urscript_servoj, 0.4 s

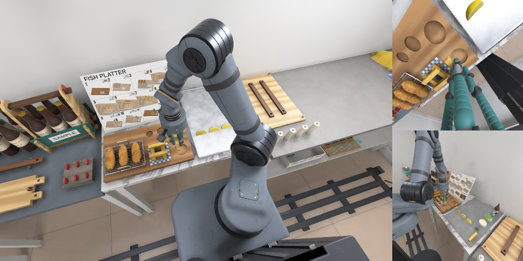R joints 29 -71 29 127 -8 29 35, 417 122 97, -1 -1 -100, 1 -100 1, 25. Torso joints 860. Base. Camera 8 150 801, 53 -15 -84, -27 -96 0
servoj([0.5011, -1.2384, 0.5084, 2.2122, -0.1363, 0.4993, 0.6129])
rq_move(206)
set_torso([0.860])
set_base([0.000, 0.000, 0.0000])

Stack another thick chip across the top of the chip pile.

servoj([0.2750, -1.1919, 0.5628, 2.0092, -0.1786, 0.6612, 0.7483])
rq_move(215)
